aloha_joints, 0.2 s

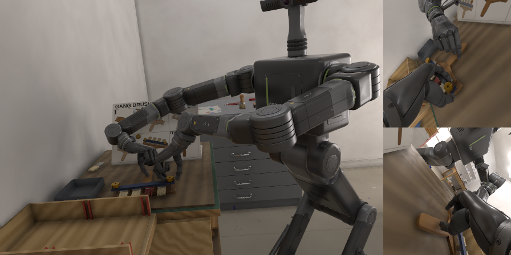R joints 76 44 -95 44 144 -104 -146, 461 -309 46, 1 47 -88, -72 61 32, 20, tips 15 22 124, 15 71 125, 6 43 74, -10 40 66, -21 39 60. L joints 80 0 -93 83 54 -57 44, 444 -182 61, 0 1 -100, -67 74 1, 33, tips 16 -23 124, 24 -72 125, 6 -70 125, -10 -41 60, -22 -40 55. Torso joints 329. Base. Camera 822 660 473, -48 -84 -25, -85 52 -10
[1.393, -0.003, -1.627, 1.456, 0.949, -1.003, 0.775, 0.35, 0.016, -0.023, 0.124, 0.024, -0.072, 0.125, 0.006, -0.070, 0.125, -0.010, -0.041, 0.060, -0.022, -0.040, 0.055, 1.332, 0.760, -1.663, 0.761, 2.512, -1.821, -2.544, 0.21, 0.015, 0.022, 0.124, 0.015, 0.071, 0.125, 0.006, 0.043, 0.074, -0.010, 0.040, 0.066, -0.021, 0.039, 0.060, 0.329, 0.000, 0.000, 0.000]

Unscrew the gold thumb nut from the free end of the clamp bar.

[1.477, 0.011, -1.718, 1.366, 1.336, -0.774, 0.256, 0.34, 0.016, -0.022, 0.124, 0.024, -0.071, 0.126, 0.006, -0.070, 0.125, -0.010, -0.041, 0.064, -0.022, -0.040, 0.058, 1.323, 0.751, -1.665, 0.740, 2.511, -1.828, -2.552, 0.32, 0.020, 0.012, 0.125, 0.015, 0.072, 0.125, 0.006, 0.043, 0.074, -0.011, 0.040, 0.066, -0.021, 0.039, 0.060, 0.329, 0.000, 0.000, 0.000]
